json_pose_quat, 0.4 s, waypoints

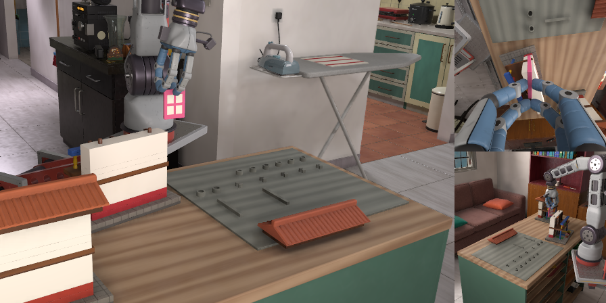R 547 -315 294, -13 -22 -97, 82 -57 2, 2, tips 19 -9 146, 18 9 146, -18 6 145, -18 -6 145. Base. Camera 1217 -1428 603, -39 86 -34, 90 43 5
{"arm": {"position": [0.547, -0.315, 0.294], "rotation": [0.067, 0.879, 0.459, -0.109], "gripper": 0.002, "thumb": [0.019, -0.009, 0.146], "index": [0.018, 0.009, 0.146], "middle": [-0.018, 0.006, 0.145], "ring": [-0.018, -0.006, 0.145]}, "base": [0.000, 0.000, 0.000]}

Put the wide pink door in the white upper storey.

{"arm": {"position": [0.477, -0.435, 0.325], "rotation": [0.083, 0.826, 0.548, -0.106], "gripper": 0.000, "thumb": [0.019, 0.000, 0.142], "index": [0.018, -0.005, 0.140], "middle": [-0.018, -0.005, 0.140], "ring": [-0.018, 0.005, 0.140]}}
